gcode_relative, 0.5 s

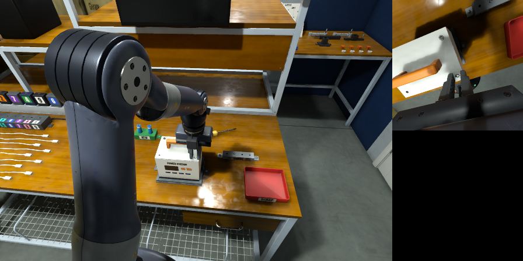R 461 -109 148, -2 0 -100, -5 -100 0, 15. Base. Camera -9 -187 710, 72 11 -68, 13 -99 -3

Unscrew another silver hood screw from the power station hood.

G91 G1 X-0.7 Y0.1 Z0.2 A0.0 B0.0 C0.2 S0.0
